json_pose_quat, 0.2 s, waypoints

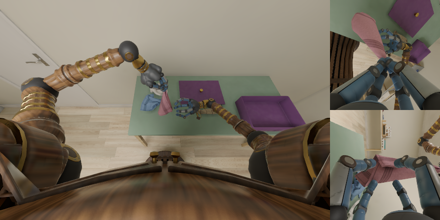R 522 -100 997, -18 98 -3, 69 15 71, 68, tips 0 -44 179, 44 0 179, 0 44 179, -44 0 179. L 538 10 1243, 0 -50 -86, 99 -14 9, 0, tips 0 10 183, 8 -1 183, -4 -6 182, -12 5 181. Base. Head 0 62. Camera 101 -1 1786, 46 0 -89, 0 -100 0
{"right": {"position": [0.522, -0.100, 0.997], "rotation": [0.322, -0.214, -0.686, -0.617], "gripper": 0.068, "thumb": [0.000, -0.044, 0.179], "index": [0.044, 0.000, 0.179], "middle": [0.000, 0.044, 0.179], "ring": [-0.044, 0.000, 0.179]}, "left": {"position": [0.538, 0.010, 1.243], "rotation": [0.200, 0.737, 0.623, -0.168], "gripper": 0.000, "thumb": [0.000, 0.010, 0.183], "index": [0.008, -0.001, 0.183], "middle": [-0.004, -0.006, 0.182], "ring": [-0.012, 0.005, 0.181]}, "base": [0.000, 0.000, 0.000], "head": [0.000, 1.083]}

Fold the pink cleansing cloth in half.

{"right": {"position": [0.518, -0.074, 0.997], "thumb": [0.000, -0.043, 0.179], "index": [0.043, 0.000, 0.179], "ring": [-0.043, 0.000, 0.179]}, "left": {"position": [0.538, 0.010, 1.242], "rotation": [0.197, 0.734, 0.628, -0.167], "thumb": [0.000, -0.019, 0.165], "index": [-0.031, 0.000, 0.158], "middle": [0.000, 0.032, 0.157], "ring": [0.023, 0.000, 0.157]}, "base": [0.000, 0.000, 0.001], "head": [0.002, 1.083]}
